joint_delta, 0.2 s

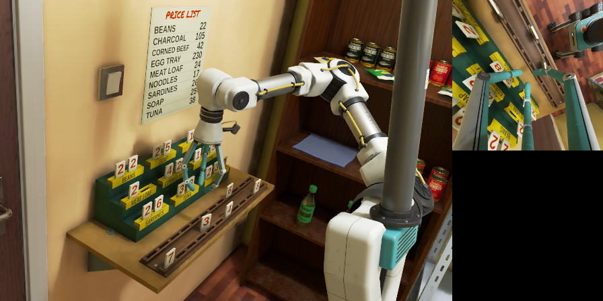R joints 134 29 -102 113 116 -84 -50, 558 -34 117, -1 -1 -100, -64 77 0, 29, tips 0 -21 200, 18 10 199, -18 10 200. Torso joints 177. Base. Camera -80 733 711, 54 -72 -43, -74 -65 17

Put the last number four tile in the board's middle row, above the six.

R497598477609468514499500t500500500i501501500m500500500 T503 B500500500
